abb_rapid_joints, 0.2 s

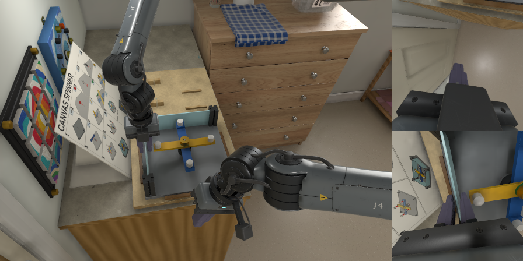R joints 55 7 -107 62 -55 -21 54, 401 -40 898, 0 0 -100, -100 0 0, 16. L joints -26 40 -26 115 -7 -56 -37, 293 251 965, 37 0 -93, -93 0 -37, 0. Torso joints 786. Base. Camera 373 506 1572, -16 -65 -74, -98 19 4
T_ROB_R: MoveAbsJ [54.7,7.3,-107.1,62.3,-54.5,-21.4,53.8], vmax, fine, tool0;
T_ROB_R: g_MoveTo 15.7;
T_ROB_L: MoveAbsJ [-25.8,40.2,-26.4,115.4,-6.7,-56.0,-37.5], vmax, fine, tool0;
T_ROB_L: g_MoveTo 0.0;
Set_torso [785.6];
Set_base [0.0,0.0,0.0];

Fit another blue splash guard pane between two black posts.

T_ROB_R: MoveAbsJ [56.6,9.1,-106.1,67.3,-57.4,-22.4,56.6], vmax, fine, tool0;
Set_base [-0.1,0.0,0.0];
